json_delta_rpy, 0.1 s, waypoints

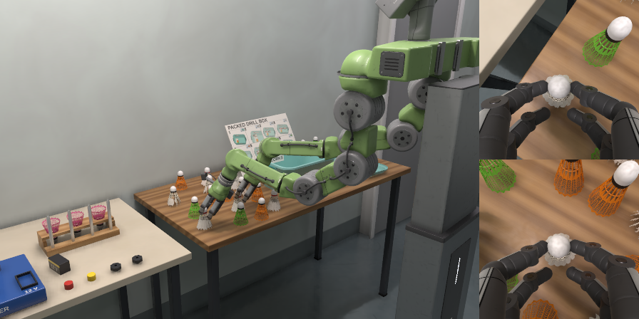R 645 128 67, 42 21 -88, 45 -89 0, 22, tips 18 -19 147, 18 19 148, -18 16 147, -18 -17 147. L 622 326 67, 42 21 -88, 45 -89 0, 23, tips 18 19 147, 18 -20 147, -18 -18 146, -18 18 146. Base. Camera -583 1252 791, 70 -63 -32, -67 -74 -1

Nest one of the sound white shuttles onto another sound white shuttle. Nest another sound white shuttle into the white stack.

{"right": {"position": {"x": -0.2, "y": -0.1, "z": -0.1}, "grip": 0.04, "thumb": {"thumb_x": 0.0, "thumb_y": 9.0, "thumb_z": -4.0}, "index": {"index_x": 0.0, "index_y": -16.0, "index_z": -7.0}, "middle": {"middle_x": 0.0, "middle_y": -12.0, "middle_z": -6.0}, "ring": {"ring_x": 0.0, "ring_y": 12.0, "ring_z": -6.0}}, "left": {"position": {"x": -0.2, "y": -0.1, "z": 0.3}, "grip": 0.04, "thumb": {"thumb_x": 0.0, "thumb_y": -12.0, "thumb_z": -5.0}, "index": {"index_x": 0.0, "index_y": 18.0, "index_z": -7.0}, "middle": {"middle_x": 0.0, "middle_y": 16.0, "middle_z": -6.0}, "ring": {"ring_x": 0.0, "ring_y": -16.0, "ring_z": -6.0}}}
